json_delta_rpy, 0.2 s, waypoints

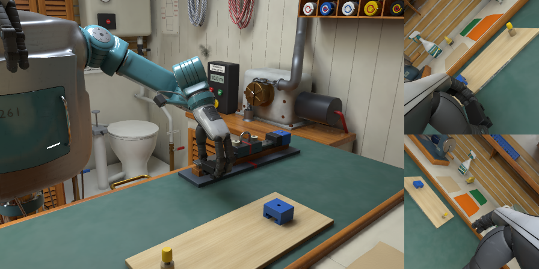R 409 -129 326, 0 0 -100, 100 0 0, 96, tips 15 -12 123, 21 106 124, 4 106 125. L 545 223 67, 1 0 -100, -98 19 -1, 39, tips 15 -18 124, 23 -72 125, 7 -72 125. Camera 1001 -343 391, -62 72 -32, 75 66 1

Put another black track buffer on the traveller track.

{"right": {"rotation": {"roll": -0.1, "pitch": -0.1, "yaw": 0.1}}, "left": {"position": {"x": -50.5, "y": -9.2, "z": -5.0}, "rotation": {"roll": 0.0, "pitch": 0.7, "yaw": -0.5}, "grip": 0.25, "thumb": {"thumb_x": 1.1, "thumb_y": -18.0, "thumb_z": -3.8}, "index": {"index_x": -1.0, "index_y": 8.9, "index_z": -1.8}, "middle": {"middle_x": -0.4, "middle_y": 10.0, "middle_z": -2.9}}}
